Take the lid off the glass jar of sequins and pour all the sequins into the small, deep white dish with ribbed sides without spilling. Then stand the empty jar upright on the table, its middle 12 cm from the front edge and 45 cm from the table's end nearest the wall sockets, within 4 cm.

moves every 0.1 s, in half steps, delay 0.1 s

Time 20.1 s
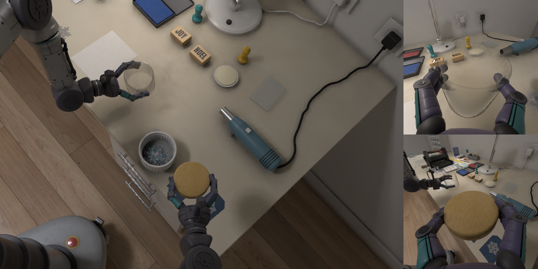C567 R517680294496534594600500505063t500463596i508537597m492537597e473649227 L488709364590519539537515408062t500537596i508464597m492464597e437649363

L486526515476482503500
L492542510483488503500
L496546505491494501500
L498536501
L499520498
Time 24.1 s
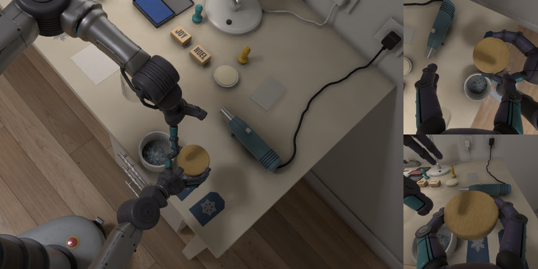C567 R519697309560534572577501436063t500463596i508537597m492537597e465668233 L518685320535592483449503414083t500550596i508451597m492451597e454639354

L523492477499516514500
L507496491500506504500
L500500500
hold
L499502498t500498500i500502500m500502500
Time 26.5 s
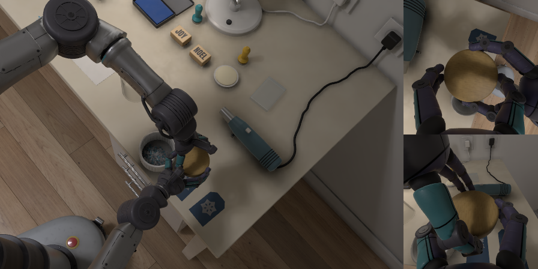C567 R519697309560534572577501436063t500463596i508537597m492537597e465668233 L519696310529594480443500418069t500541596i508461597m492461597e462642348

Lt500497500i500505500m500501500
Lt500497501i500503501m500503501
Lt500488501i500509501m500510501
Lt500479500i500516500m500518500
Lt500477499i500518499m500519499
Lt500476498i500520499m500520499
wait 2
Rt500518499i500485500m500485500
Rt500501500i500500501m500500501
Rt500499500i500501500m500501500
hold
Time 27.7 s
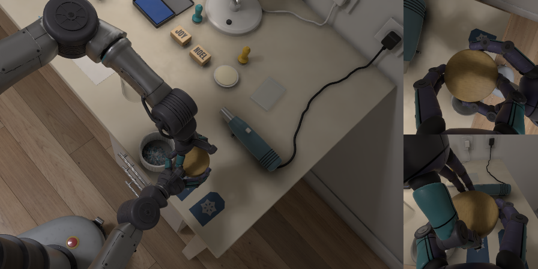C567 R519697309560534572577501436066t500461596i508539597m492539597e465668232 L519696310529594480443500418063t500538596i508464597m492464597e462642348

Rt500499500i500500499m500500499
Ri500501500m500501500
Rt500495500i500504501m500504501
Rt500491499i500508500m500508500
Rt500493500i500507500m500507500
Ri500503500m500503500
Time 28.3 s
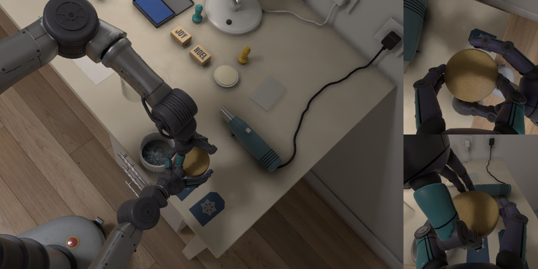C567 R519697309560534572577501436079t500455596i508545597m492545597e465668233 L519696310529594480443500418063t500538596i508464597m492464597e462642348

hold
Ri500499500m500499500
R493496492 L508498509
R482492478 L522498529
R467488461t500501500 L533504543500494500500
R456482447 L537514550500482500500
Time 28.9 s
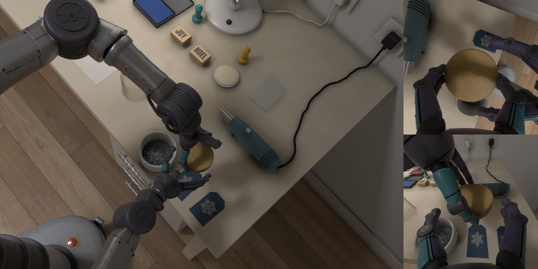C567 R516696306560534572577501436083t500452596i508546597m492546597e466668229 L522696314529594480444500417063t500538596i508464597m492464597e462643348

R452480443 L531524544500470500500
R453482445 L520534533501464502500
R458484453 L511552522501468502500
R466486462 L506574513500478500500
R478490476 L501582506500488500500
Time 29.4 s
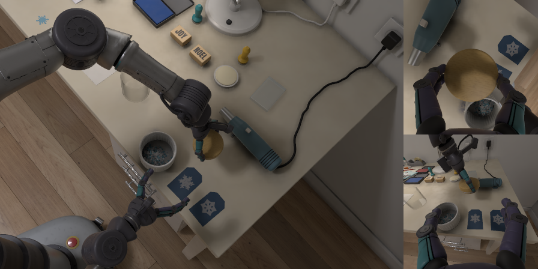C567 R505692292560534572577501436082t500453596i508546597m492546597e467670209 L528707323532594488467500406063t500538596i508464597m492464597e465646345

R489496490 L501574502
R496498498 L500560500
L500544500
L499528498
hold
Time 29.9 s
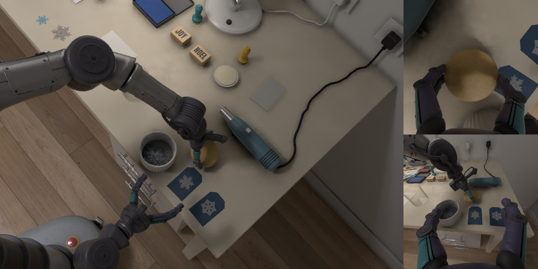C567 R503691290560534572577501436082t500453596i508546597m492546597e466670205 L529723324532594489470500405063t500538596i508464597m492464597e467656339

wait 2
R500500500 Lt500488500i500510500m500510500
Lt500499500i500500501m500500501
Lt500501500i500499500m500499500
Li500499500m500499500
hold
Lt500501500i500499500m500499500
Lt500505500i500496500m500496500
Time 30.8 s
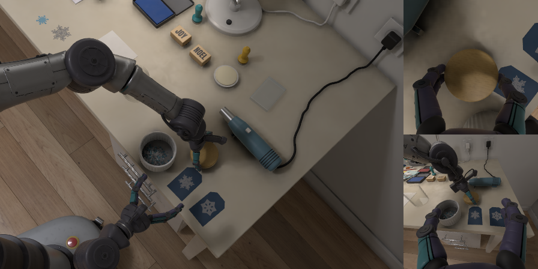C567 R503691290560534572577501436082t500453596i508546597m492546597e466670205 L529724324532594489470500405068t500541596i508462597m492462597e467657338

Lt500508500i500492500m500492500
Lt500506500
Lt500502500
hold
hold
L498488501
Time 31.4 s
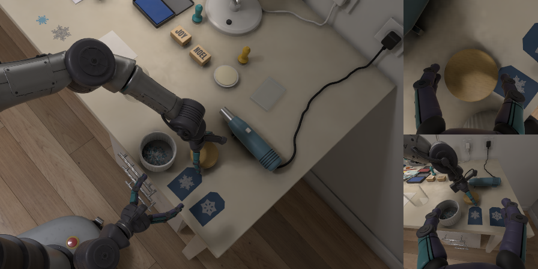C567 R503691290560534572577501436082t500453596i508546597m492546597e466670205 L529724324532594489470500405082t500547596i508454597m492454597e467657338

L498466501e490486518
L497440499
L495420499
L482414497
L462418495
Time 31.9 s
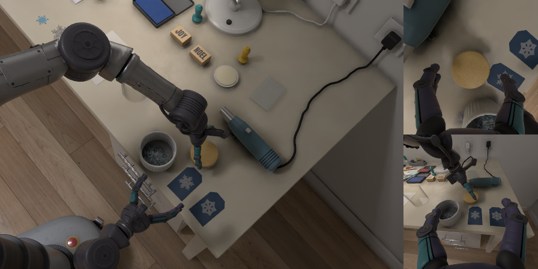C567 R503691290560534572577501436082t500453596i508546597m492546597e466670205 L528713324533594489470500405082t500547596i508454597m492453597e465651343

L448428492
L443440490
L445452491
L453462491
L466474495
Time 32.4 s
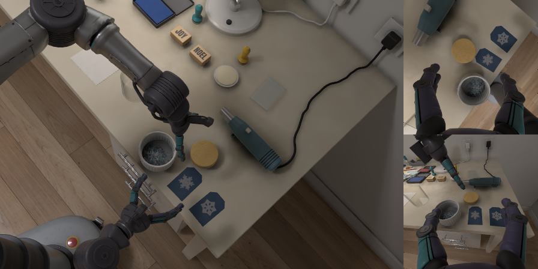C567 R503691290560534572577501436082t500453596i508546597m492546597e466670205 L516695322533594489470500405082t500547596i508454597m492453597e455641354

L485488498
hold
hold
hold
hold
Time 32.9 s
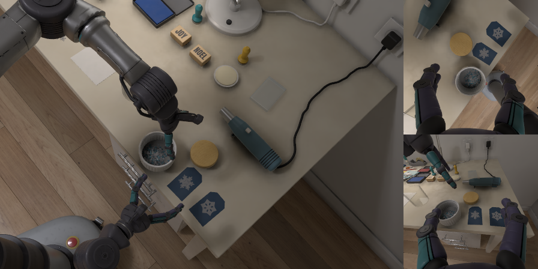C567 R503691290560534572577501436082t500453596i508546597m492546597e466670205 L511691321533594489470500405082t500547596i508454597m492453597e452640356

hold
hold
hold
hold
hold
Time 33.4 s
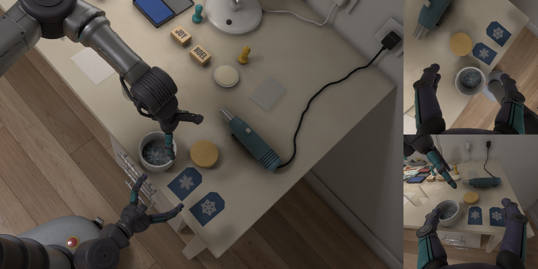C567 R503691290560534572577501436082t500453596i508546597m492546597e466670205 L511692321532594489470500405082t500547596i508454597m492453597e452640356

done
